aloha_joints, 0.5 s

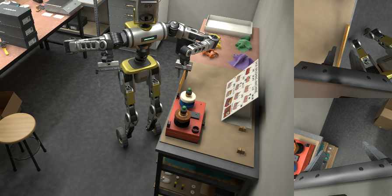R joints 145 80 -119 115 -97 86 47, 441 -399 351, 55 -15 -82, -26 -97 0, 110. L joints 70 53 -75 134 -100 97 34, 312 173 134, 1 0 -100, -70 -71 0, 39. Torso joints 467. Base. Camera 1479 -720 1232, -65 35 -67, 44 90 3
[1.228, 0.933, -1.315, 2.337, -1.739, 1.692, 0.587, 0.35, 2.526, 1.398, -2.069, 2.013, -1.698, 1.501, 0.826, 1.00, 0.467, 0.000, 0.000, 0.000]

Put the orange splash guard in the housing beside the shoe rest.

[1.166, 0.934, -1.360, 2.316, -1.834, 1.642, 0.571, 0.35, 2.526, 1.399, -2.069, 2.013, -1.698, 1.501, 0.826, 1.00, 0.467, 0.000, 0.000, 0.000]
